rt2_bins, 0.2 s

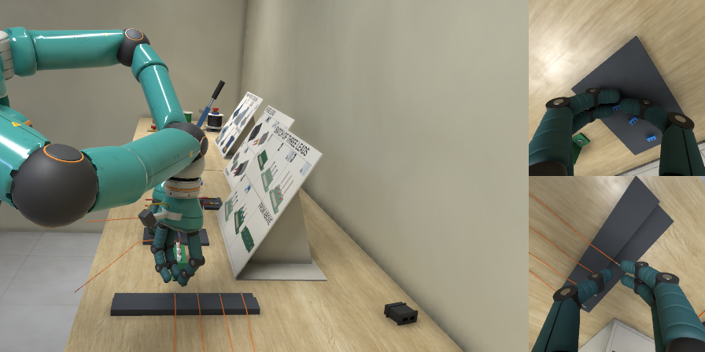R 468 -154 50, 0 0 -100, -65 76 0, 10, tips 0 -14 145, 12 13 146, -12 13 146. L 450 157 7, -7 0 -100, 65 76 -5, 4, tips 0 13 129, 12 -5 129, -12 -12 130. Base. Camera 421 -1020 435, 21 95 -22, 98 -19 9

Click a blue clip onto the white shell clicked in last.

0 128 128 128 128 128 128 234 128 128 128 128 128 128 128 128 128 128 128 134 128 128 128 255 128 128 128 128 128 128 128 128 128 128 128 128
